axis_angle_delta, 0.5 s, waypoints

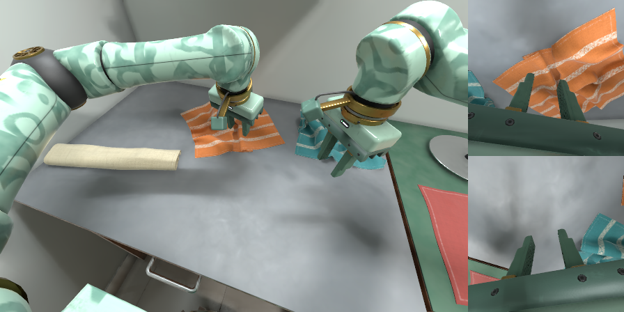R 506 -92 892, -1 0 -100, 81 58 -1, 36. L 580 128 865, 27 1 -96, 26 96 8, 36. Base. Head 18 50. Camera 225 24 1188, 61 20 -77, 31 -95 0

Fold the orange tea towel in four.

right position: 8.0 6.5 -0.6; rotation: 0.03 -0.09 -1.00 4.0
left position: -3.0 7.4 1.1; rotation: 0.17 0.34 -0.93 33.4
base: 0.0 0.0 0.0
